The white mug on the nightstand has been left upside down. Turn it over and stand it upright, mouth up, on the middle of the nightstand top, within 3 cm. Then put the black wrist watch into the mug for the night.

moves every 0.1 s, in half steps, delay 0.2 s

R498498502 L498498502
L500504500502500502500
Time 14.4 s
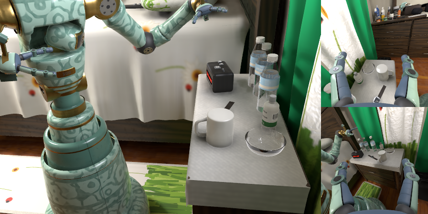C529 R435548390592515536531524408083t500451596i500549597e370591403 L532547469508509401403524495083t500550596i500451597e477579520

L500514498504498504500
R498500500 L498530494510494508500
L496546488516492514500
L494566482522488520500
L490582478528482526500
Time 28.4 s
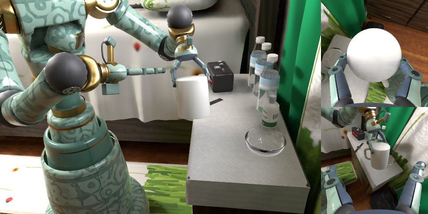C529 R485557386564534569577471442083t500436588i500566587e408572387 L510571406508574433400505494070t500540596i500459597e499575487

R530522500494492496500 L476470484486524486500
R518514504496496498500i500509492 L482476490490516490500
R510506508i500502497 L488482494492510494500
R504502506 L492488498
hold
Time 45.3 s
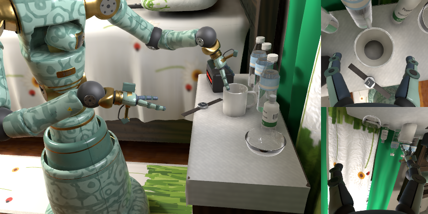C529 R490586407595528512481524595083t500444593i500555593e388589399 L550601465547587483464501407083t500556593i500444593e486575517

hold
hold
L494492500t500495503i500505503
L490486500500502498500t500488503i500513503
L484486500504506492500t500488503i500513503
L478492498510510486500t500491501i500511501
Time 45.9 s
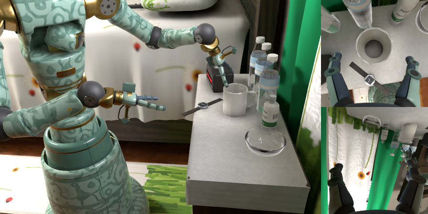C529 R491586407595528512481524595083t500444593i500555593e388589399 L549599465546587483464501407083t500555593i500445594e486574518

L468498494516514476500t500496500i500513500e486496518
L458504492520518470500t500495500i500513500
L452512490524522466500t500492500i500513500
L448520490528522464500t500492500i500506500
L446522490532520464500t500493500i500505500
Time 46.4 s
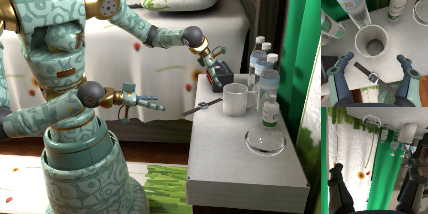C529 R490586407595528512481524595083t500444593i500555593e388589399 L542598464559580486455518412066t500541596i500465597e482574522

L444524492534518464500t500493500i500503500e480508506
L444526496534516464500t500493500e480510502
L444528498536514466500t500496500i500513498e476516496
L442530498538512466500t500499500i500501500e474522490
L442530500538512466500t500499500e474524488
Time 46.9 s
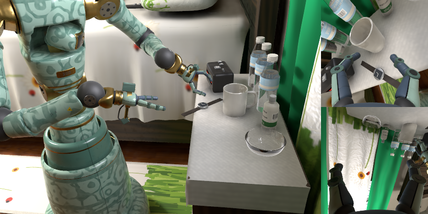C529 R490586407595528512481524595083t500444593i500555593e388589399 L528604462581559494453558433046t500530596i500473597e475576525

L442532504540510468500e472526486
L442532506542506468500e468528482
L442534506542504468500t500499500e468528478
L444534508540502470500
L452534510536500474500
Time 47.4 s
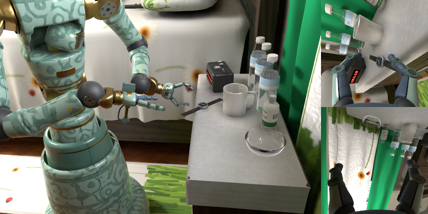C529 R490586407595528512481524595083t500444593i500555593e388589399 L512613463595532503471589465042t500527596i500474596e467582522

L464532510532498478500
L476526508524498484500
L488520508516498490500
L498518506
L502518506
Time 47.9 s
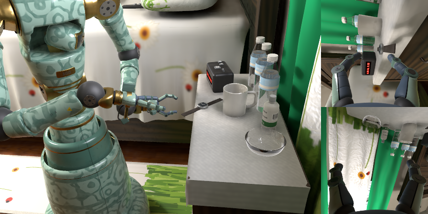C529 R490586407595528512481524595083t500444593i500555593e388589399 L501621465599508509493600496042t500527596i500474596e459588517

L502510504500500500500
hold
hold
L502508502t500495500i500505500
L508516502
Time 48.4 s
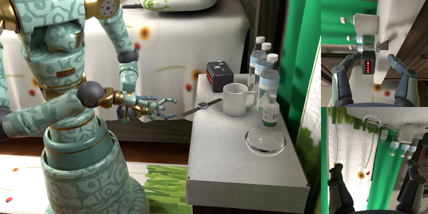C529 R490586407595528512481524595083t500444593i500555593e388589399 L501625466599505510495600499042t500527596i500474596e459589515

L516522502t500495500i500505500
L524524502t500495500i500505500
L530520504t500495500i500505500
L534512506t500495500i500505500
L530506504t500495500i500505500
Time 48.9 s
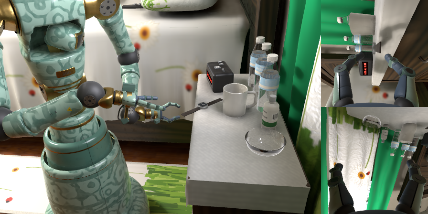C529 R490586407595528512481524595083t500444593i500555593e388589399 L505629466599505510495600499031t500521597i500479597e460590513

L522502504t500495500i500505500
L512498502t500495500i500505500
Lt500495500i500505500
Lt500495500i500505500
Lt500495500i500505500
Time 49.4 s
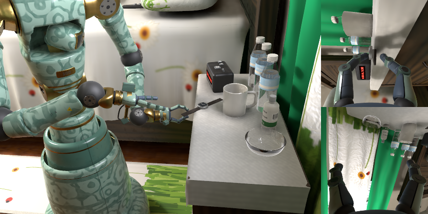C529 R490586407595528512481524595083t500444593i500555593e388589399 L512631467599505510495600499017t500513597i500486597e463590512

Lt500495500i500505500
Lt500495500i500505500
Lt500495500i500505500
Lt500498499i500502499
Lt500491495i500513493
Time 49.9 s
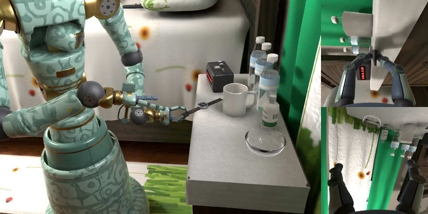C529 R490586407595528512481524595083t500444593i500555593e388589399 L512631467599505510495600499003t500506597i500492597e463590512

Lt500485490i500523485
Lt500481487i500527480
Li500526481
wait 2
L500490500
L500478500
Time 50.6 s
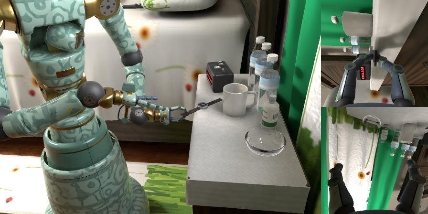C529 R490586407595528512481524595083t500444593i500555593e388589399 L512631467599505510495600499000t500504596i500494596e463590512

L500460500
L502444498e518484522
L504432496
L506424494
L506428494496500502500
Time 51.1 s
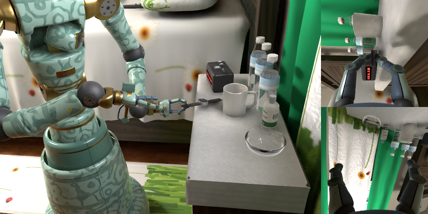C529 R490586407595528512481524595083t500444593i500555593e388589399 L512622466599506510495600499000t500503595i500494596e465588516

L508434492492498504500t500484490i500528479
L512430488490496508500
L518422486484494514500t500486492e526490500
L522416484480494518500e530492492
L526416482476492520500e522504478
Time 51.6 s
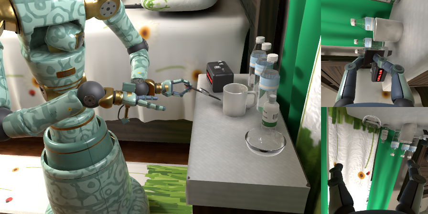C529 R490586407595528512481524595083t500444593i500555593e388589399 L515602464599512511489599492000t500502594i500493597e468583520

L528416480472488522500e506526458
L532418480470486524500i500529477e498542432
L534426482472484524500e500546408
L536434484472482524500e508540388
L534442486472482522500e516526376
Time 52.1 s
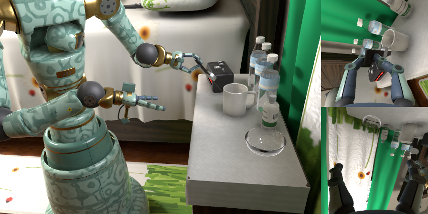C529 R490586407595528512481524595083t500444593i500555593e388589399 L523580458592536515471590466000t500502595i500493597e472587512

L534448486474482522500e524510372
L538452488474478524500e532492368
L544454488474474524500e534472366
L546462490474474524500e530458368
L546470492476474524500e524448382
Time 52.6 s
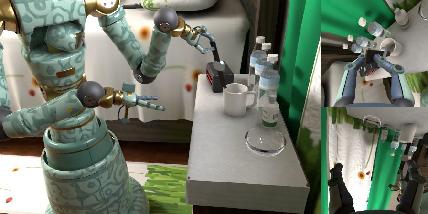C529 R490586407595528512481524595083t500444593i500555593e388589399 L534566454578560520462569439000t500502595i500493597e477592478

L542478492480476522500e522446410
L536486494484480516500e520452438
L528494498490484512500e514466460
L520500498494490508500e508476472
L516502500e502486482
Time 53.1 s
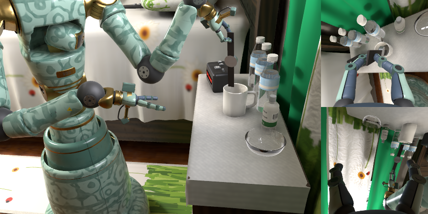C529 R490586407595528512481524595083t500444593i500555593e388589399 L545561452559578521465548420000t500503595i500493597e484580451

L512504500498498500500e498492488
L506504500e498496494
Le500498498
Lt500486492i500529476
hold
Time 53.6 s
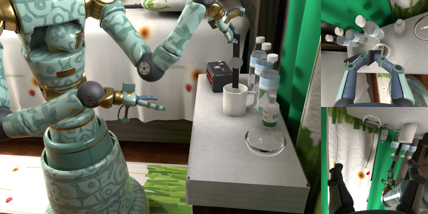C529 R490586407595528512481524595083t500444593i500555593e388589399 L549562451556580522467545417000t500503595i500494597e485576446

hold
L498500502502498500500
L498502502506496498500e490500490
L498506502508494496500
L498508502512492494500e484504490
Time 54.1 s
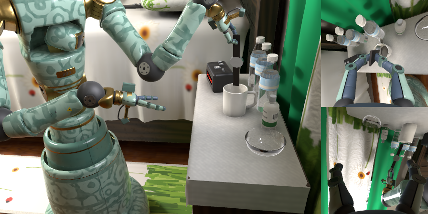C529 R490586407595528512481524595083t500444593i500555593e388589399 L549562451556580523468547417000t500504596i500494596e484576447

L498508502514490494500e480502484
L498508502514490496500e480500482
L498508502510492496500e484500486
L498510502506496498500e486502490
L498514504504498500500e486502492
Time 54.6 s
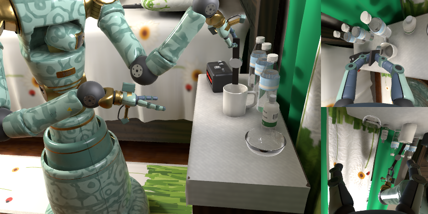C529 R490586407595528512481524595083t500444593i500555593e388589399 L549565452557574536477557421000t500504596i500494596e480577443

L500520506e484506496
L500532506502500498500
L500540506504500498500
L500546504506500498500
L498548500508500496500
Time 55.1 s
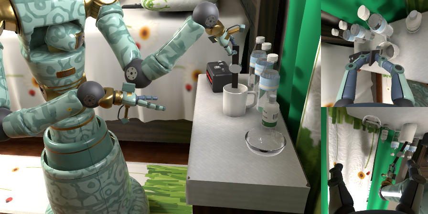C529 R490586407595528512481524595083t500444593i500555593e388589399 L549572452557572540479560423000t500504596i500494596e475579442

L496550496510500496500
L496548494512500496500e482524524
L496546494514500494500e486522526
L496544492514500494500
L496538490512500496500
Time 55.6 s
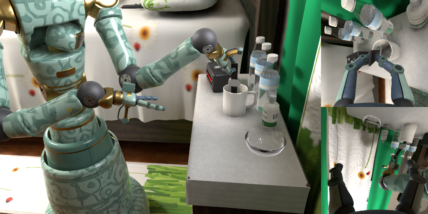C529 R490586407595528512481524595083t500444593i500555593e388589399 L548585452560566546481568429000t500504596i500494596e470585447

L496528492510500496500
L496520496508500496500
L496512498506500498500
L498504500
hold
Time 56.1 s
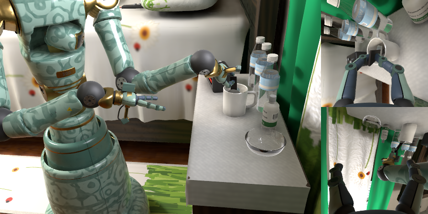C529 R490586407595528512481524595083t500444593i500555593e388589399 L548594450562558553484575436000t500504596i500494596e466589451

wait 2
Lt500488494i500523483
L498498500t500496498i500509496
L496496500t500501500i500499500
L496496500t500503500i500497500
L496496500t500505500i500495500
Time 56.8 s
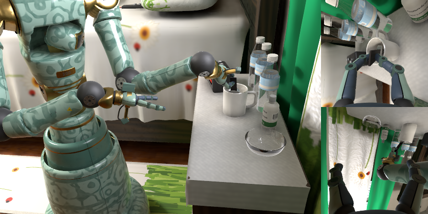C529 R490586407595528512481524595083t500444593i500555593e388589399 L548594449562558553484575436000t500505596i500494597e466589451

L496496500t500518500i500483499
L492492496t500528500i500475500
L486486492t500523500
L476478486
L464470482t500504500
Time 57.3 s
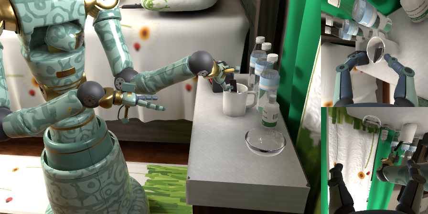C529 R490586407595528512481524595083t500444593i500555593e388589399 L546593448562558553484575437039t500526597i500476597e465589450

L452462482
L446458482
L444458488e482504500
L446462492e486508508
L452472498
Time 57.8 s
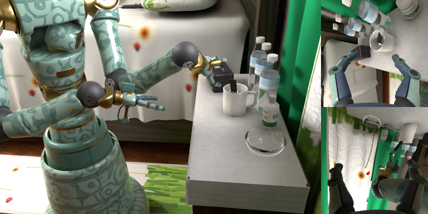C529 R490586407595528512481524595083t500444593i500555593e388589399 L535583443562558553484575436056t500534597i500467597e459588446

L460480500
L472488502
L482494502
hold
hold
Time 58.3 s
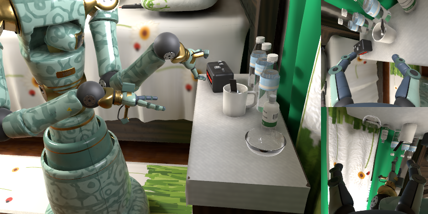C529 R490586407595528512481524595083t500444593i500555593e388589399 L524578442562558553484575436056t500534597i500467597e454589447

L498500502
hold
hold
hold
hold
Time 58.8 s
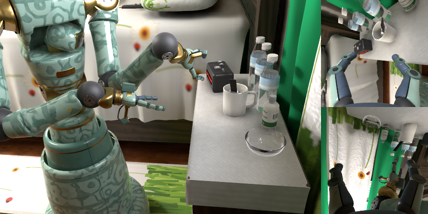C529 R490586407595528512481524595083t500444593i500555593e388589399 L523578443562558553484575436056t500534597i500467597e453589447

hold
hold
hold
hold
hold
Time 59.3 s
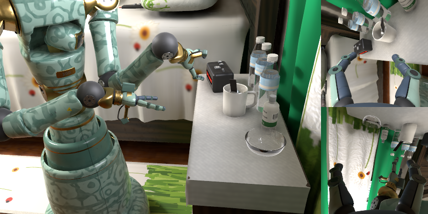C529 R490586407595528512481524595083t500444593i500555593e388589399 L523578442562558553484575436056t500534597i500467597e453589447

hold
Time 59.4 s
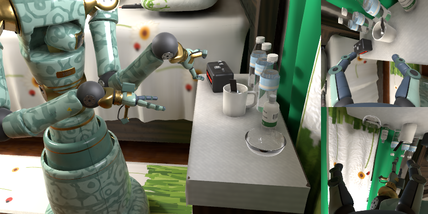C529 R490586407595528512481524595083t500444593i500555593e388589399 L523578442562558553484575436056t500534597i500467597e453589447

hold
hold
hold
hold
hold
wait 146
done
